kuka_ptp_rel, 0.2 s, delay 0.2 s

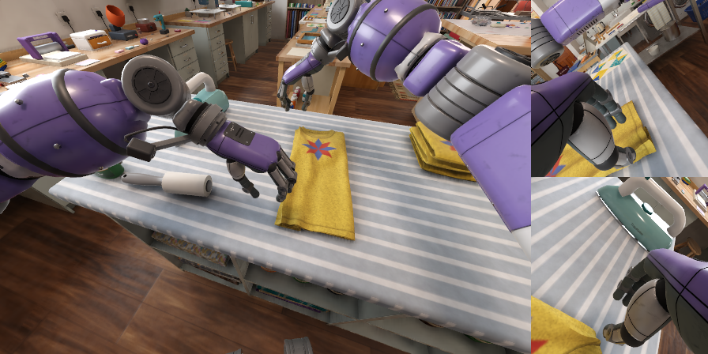R joints 123 28 -76 45 103 -77 -52, 684 -180 96, 3 -11 -99, 40 91 -9, 35, tips 15 22 124, 21 72 125, 4 71 125, -13 72 121. L joints 109 36 -72 112 118 -63 -44, 377 -44 95, -10 -25 -96, 38 88 -27, 34, tips 15 -22 124, 21 -71 125, 4 -72 125, -12 -72 121. Torso joints 342. Base. Head -9 49. Camera 187 -12 359, 65 -10 -75, -15 -99 0

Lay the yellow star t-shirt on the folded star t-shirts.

R: PTP_REL {A1 -0.02, A2 0.22, A3 0.03, A4 0.47, A5 -0.04, A6 0.02, A7 0.26}
R: GRIP(35.8)
R: SET_index({index_x 0.0, index_y 1.1, index_z 0.0})
R: SET_middle({middle_x 0.0, middle_y 1.1, middle_z 0.1})
R: SET_ring({ring_x 0.0, ring_y 1.0, ring_z 0.0})
L: PTP_REL {A1 0.10, A2 0.05, A3 -0.10, A4 0.29, A5 -0.36, A6 0.45, A7 0.69}
L: GRIP(35.7)
L: SET_thumb({thumb_x 0.1, thumb_y 1.1, thumb_z 0.0})
L: SET_middle({middle_x 0.0, middle_y -1.2, middle_z 0.1})
L: SET_ring({ring_x 0.0, ring_y -1.1, ring_z -0.5})
